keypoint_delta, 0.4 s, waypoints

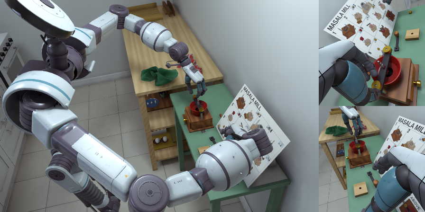R 177 920 827, -54 82 20, 36 0 93, 119, tips 21 -14 152, 30 130 154, 6 130 154. L 101 941 1247, -1 100 1, -77 -1 64, 28, tips 22 -34 153, 34 -83 155, 9 -82 155. Base. Camera 1111, -7 63 77, 99 11 0

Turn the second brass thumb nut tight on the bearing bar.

R500500500t500500500i500500500m500500500 L499506499486500479516499521i500500500m500501500 B500500500
